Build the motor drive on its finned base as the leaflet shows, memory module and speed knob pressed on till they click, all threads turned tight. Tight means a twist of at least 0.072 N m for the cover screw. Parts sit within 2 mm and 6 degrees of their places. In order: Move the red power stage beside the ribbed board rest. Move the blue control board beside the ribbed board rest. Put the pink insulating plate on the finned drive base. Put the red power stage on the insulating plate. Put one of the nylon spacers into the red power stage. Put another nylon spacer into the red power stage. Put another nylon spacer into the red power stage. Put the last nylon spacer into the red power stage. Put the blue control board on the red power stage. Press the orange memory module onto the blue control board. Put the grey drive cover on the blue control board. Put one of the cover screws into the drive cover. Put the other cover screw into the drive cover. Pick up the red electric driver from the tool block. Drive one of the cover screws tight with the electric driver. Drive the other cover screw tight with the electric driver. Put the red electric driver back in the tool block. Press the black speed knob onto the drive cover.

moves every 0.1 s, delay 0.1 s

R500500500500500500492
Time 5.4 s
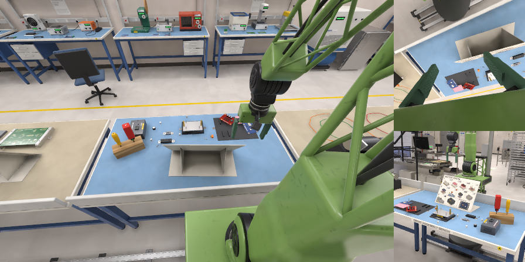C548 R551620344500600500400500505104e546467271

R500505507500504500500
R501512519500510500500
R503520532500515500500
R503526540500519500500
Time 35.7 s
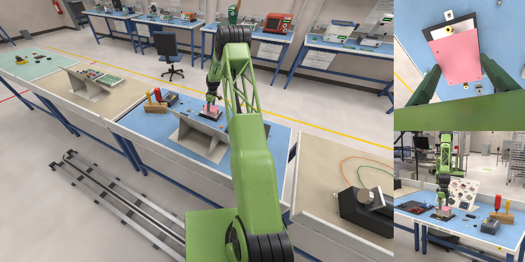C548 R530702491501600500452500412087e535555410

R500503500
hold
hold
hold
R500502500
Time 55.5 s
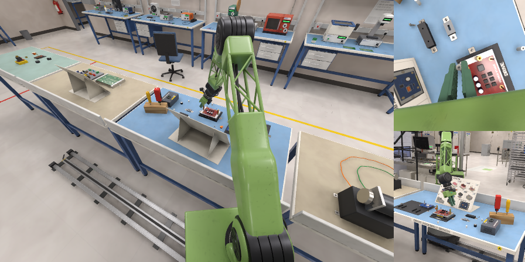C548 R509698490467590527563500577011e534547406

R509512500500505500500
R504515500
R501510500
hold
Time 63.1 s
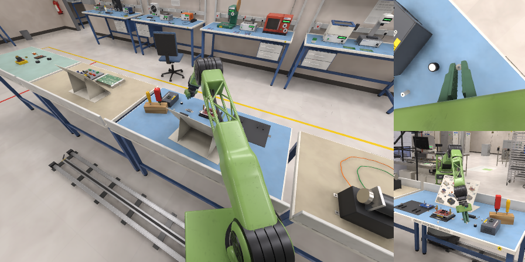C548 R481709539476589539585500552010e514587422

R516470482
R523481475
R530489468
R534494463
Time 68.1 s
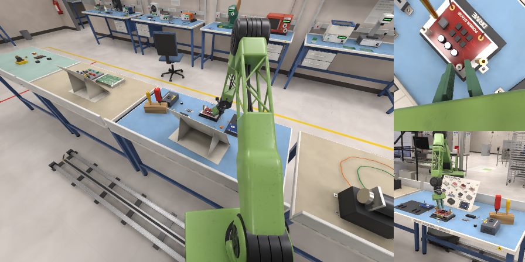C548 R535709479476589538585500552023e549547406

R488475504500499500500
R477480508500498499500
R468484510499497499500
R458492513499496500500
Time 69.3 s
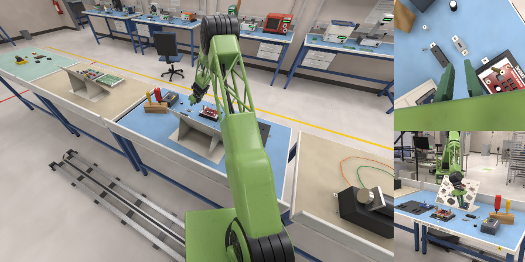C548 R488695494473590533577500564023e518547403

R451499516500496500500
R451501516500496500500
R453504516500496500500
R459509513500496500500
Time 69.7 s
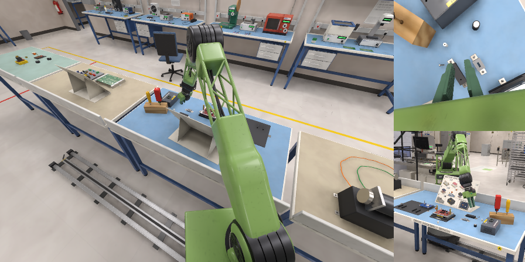C548 R466695501471591531573500568023e505554405

R466515510500497500500
R476523508500498500500
R484529506
R492527503
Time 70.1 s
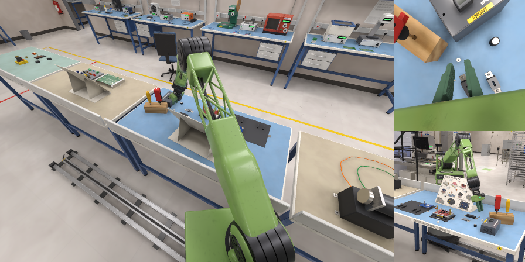C548 R451702506471591529570500572023e496565408

R497521501
R500511500
hold
R500499500500499500500
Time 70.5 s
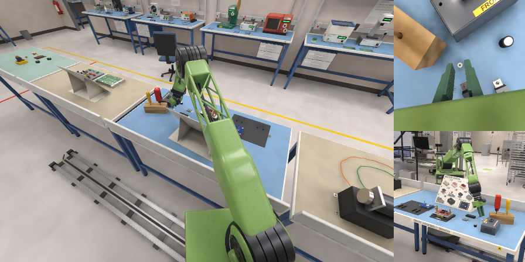C548 R449711507470591529570500572023e494573411

hold
hold
R499512499
R499523499
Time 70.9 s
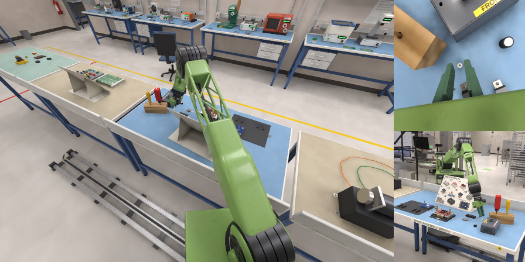C548 R449711507470591529569500573023e494573411

R499523500
R500513500
R500505500
R500503500
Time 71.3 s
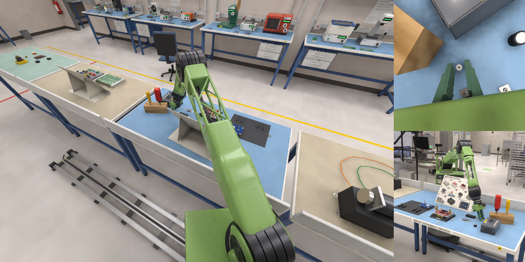C548 R448719507470591529569500573023e493578413

hold
hold
R500500500501500500478
hold
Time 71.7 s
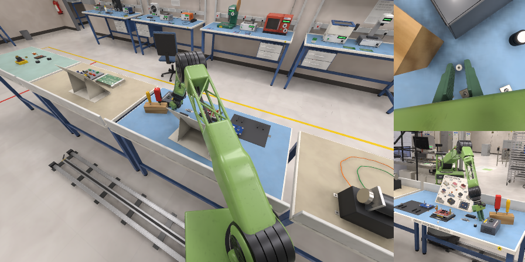C548 R448720507470591529569500572023e493579413

hold
hold
hold
hold
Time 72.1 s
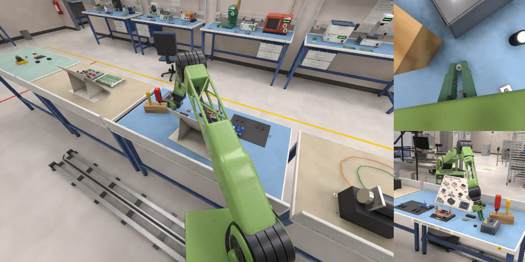C548 R448720507470591529569499573011e493579413

hold
hold
R500487500
R500472500
R501459499
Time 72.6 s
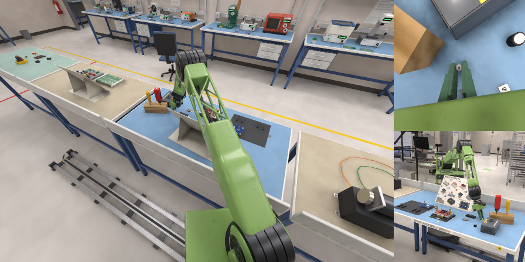C548 R448716507470591529569499572011e493577412

R504455500499500500500
R511458500499499500500
R518465499499498500500
R526475500500497500500
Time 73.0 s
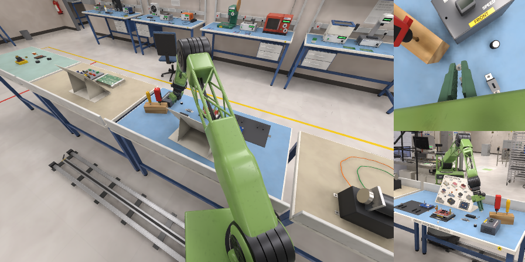C548 R452698507470591529568500573011e496564408

R534483500500496500500
R544491499500495500500
R549497499499495500500
R551500499499495500500
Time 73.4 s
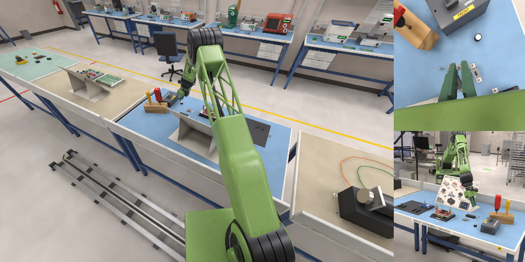C548 R468691506468591527563499577011e507556406

R552501500500495500500
R551500500500495500500
R551500499500494500500
R551501499500494500500
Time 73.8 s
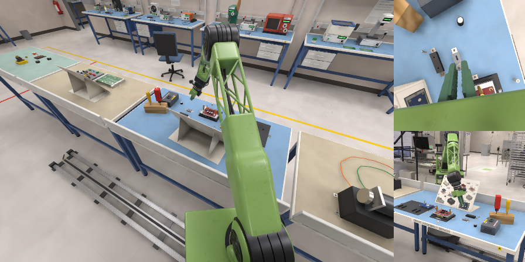C548 R491691506466591524557500582011e523554408

R551501499500495500500
R548504499500495500500
R543509499500496500500
R531516500499497500500
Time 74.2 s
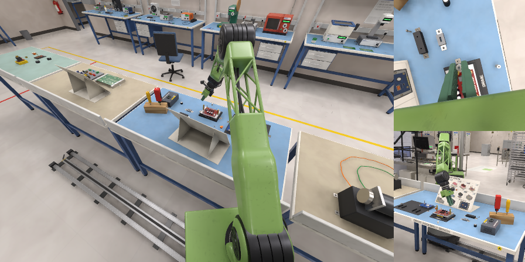C548 R513692506464591522550499587011e538553410

R519521500
R510523500500499500500
R504520500
R500512500
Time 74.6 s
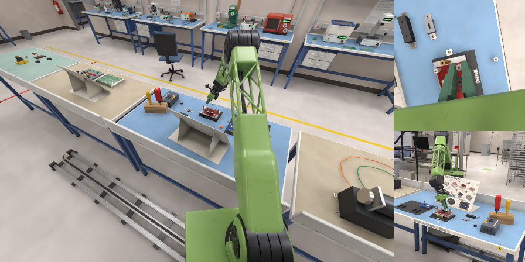C548 R521701505463591520548500588011e545559413

hold
hold
hold
R500501500
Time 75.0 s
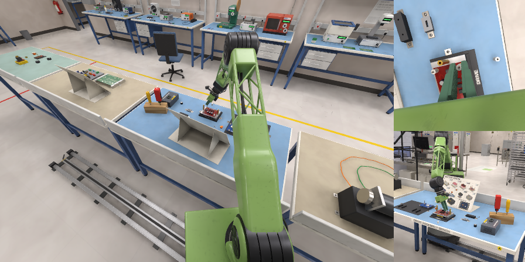C548 R521703505463591520548500588011e545561414

hold
R501501500
R501503500
R500505500
R500505500
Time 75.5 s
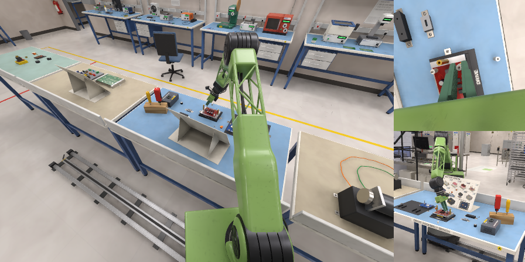C548 R521704505463591520548500588011e545562414

R500505500
R500505500
R500506500
R500506500
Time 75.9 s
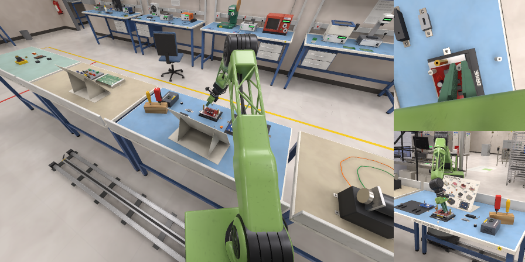C548 R521707505463591520548500588011e545563415

R500506500
R500506500
R500505500
R500505500
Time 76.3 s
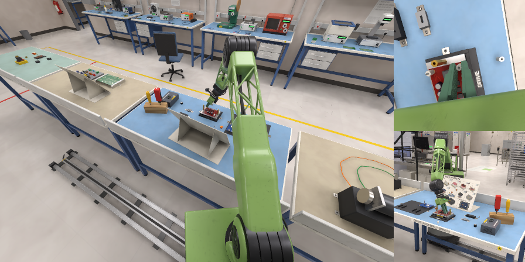C548 R521709505463591520548500588011e545565416

R500505500
hold
R500501500
hold
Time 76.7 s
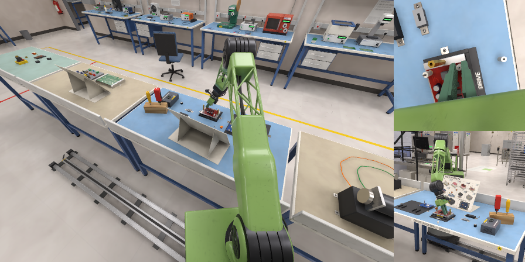C548 R521711505463591520548500588011e545566417

hold
R500500500500500500511
hold
hold
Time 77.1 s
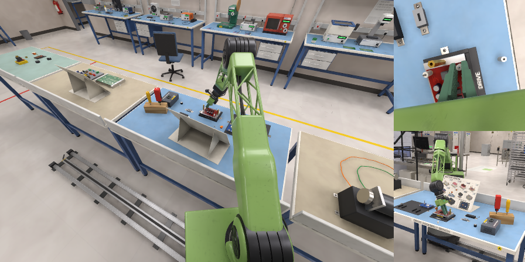C548 R521711505463591520548500588014e545566417

hold
hold
hold
R500486500
R501473501
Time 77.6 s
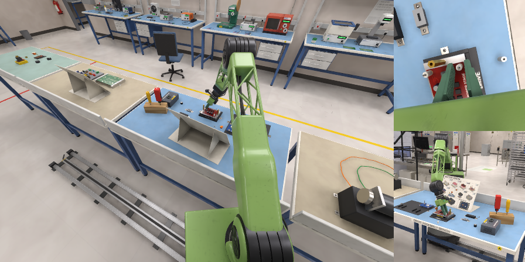C548 R521711505463591520548500588022e545566417

R503468503500503500500
R505473508500506500500
R507480512500508500500
R510487516501511500500
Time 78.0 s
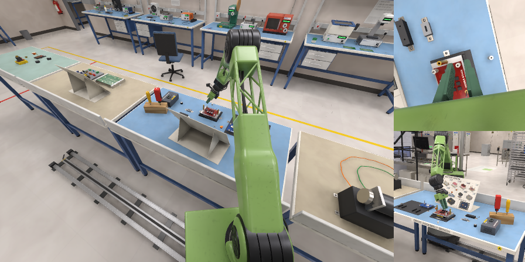C548 R523698508464591523553500585022e545558413

R514495521501514500500
R516498524501516500500
R516500525501517501500
R516502524502517502500
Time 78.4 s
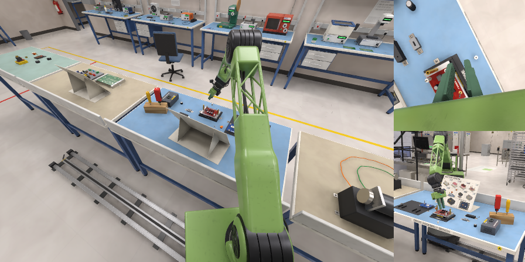C548 R529695517470590531570499571022e547559413

R514508520502514502500
R511514515502511501500
R507523512502508500500
R504530508501506501500
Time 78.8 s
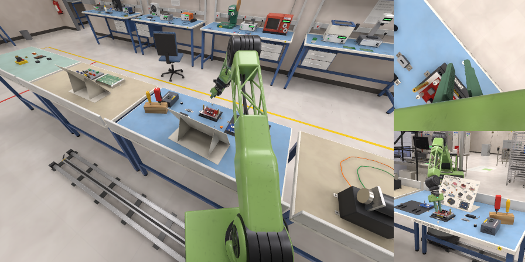C548 R535700525475589538583500556022e549564416

R502529505
R502522501
R500511500
hold
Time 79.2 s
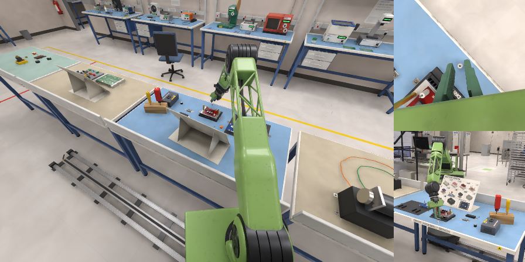C548 R536711527475588540585500552022e549573420

hold
hold
R499512499
R499523499
R499522499
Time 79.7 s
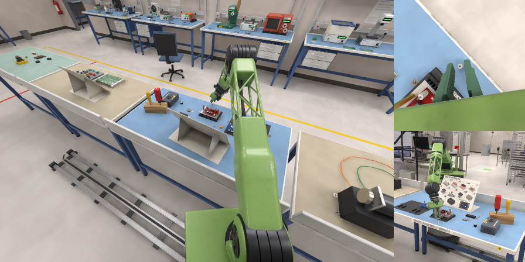C548 R535713527475588540585500552022e549575421

R500513500
R500505500
R500503500
hold
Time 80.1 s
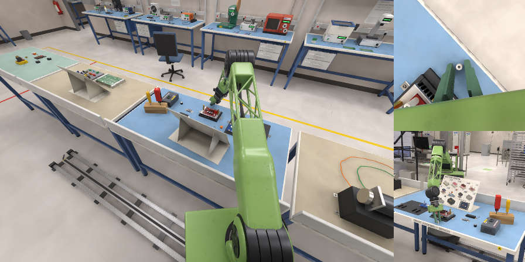C548 R535720527475588540585500552022e549580422

hold
R500501500500500500478
hold
hold
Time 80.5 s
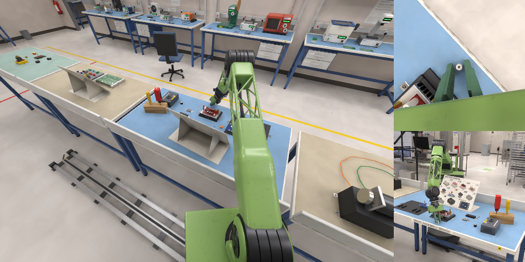C548 R535720527475588540585500552020e549580422

hold
hold
hold
hold
